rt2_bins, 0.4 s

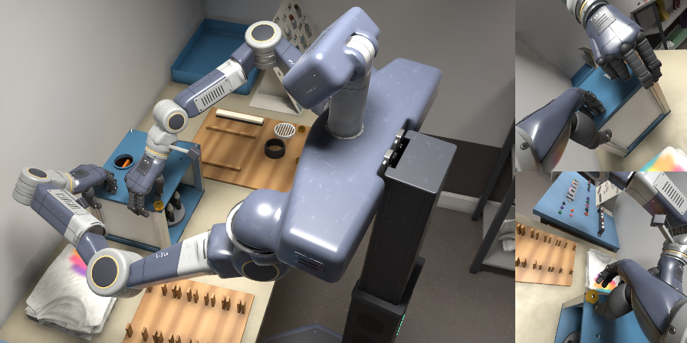R 474 73 1015, 0 0 -100, 19 98 0, 32, tips 9 25 124, 23 72 125, 6 72 125, -10 40 66, -21 39 60. L 601 104 1006, -1 -22 -97, 7 97 -22, 34, tips 15 -22 124, 21 -72 126, 5 -71 125, -12 -72 121, -27 -73 109. Base. Camera -188 720 2055, 34 -61 -72, -87 -48 0

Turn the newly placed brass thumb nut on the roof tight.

0 114 142 128 128 128 128 182 131 127 128 128 128 128 128 128 128 128 128 128 128 128 128 128 128 128 128 128 128 165 128 128 128 128 128 127 128 128 128 128 128 128 128 128 128 128 128 128
